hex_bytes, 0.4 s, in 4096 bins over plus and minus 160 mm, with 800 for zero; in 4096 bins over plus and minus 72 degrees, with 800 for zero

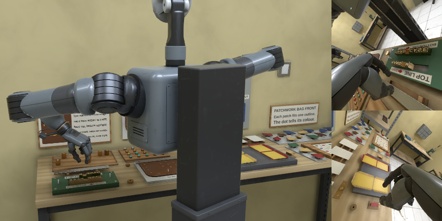R 220 355 1588, 0 100 1, 100 1 -3, 12, tips 16 26 123, 25 66 125, 6 44 75, -13 40 67. L -344 504 1393, 16 97 19, -95 10 30, 12, tips 16 -26 123, 25 -67 124, 6 -44 72, -13 -40 65. Base. Camera 578, 0 21 98, 100 0 0

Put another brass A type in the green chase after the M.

800800800800800800DD68008008008008008008008008008008008005FD8E086772A82B491DEE8008008008047FE80D80080080080280280E800800800
